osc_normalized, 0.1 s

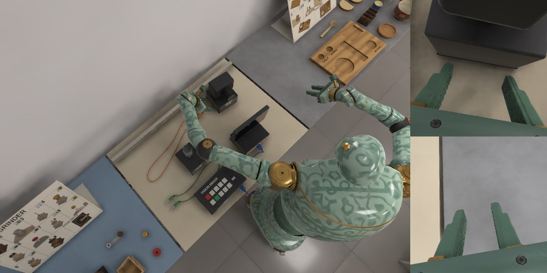R 584 13 971, 53 54 -65, 72 -70 1, 33. L 529 556 888, 32 -47 -82, -82 -58 1, 64. Base. Camera -100 491 2129, 33 5 -94, 5 -100 -4

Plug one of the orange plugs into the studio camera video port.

[0.000, 0.000, 0.000, 0.000, 0.000, 0.000, 0.40, 0.016, -0.022, -0.031, 0.000, 0.002, 0.005, -0.16, 0.000, 0.000, 0.000]
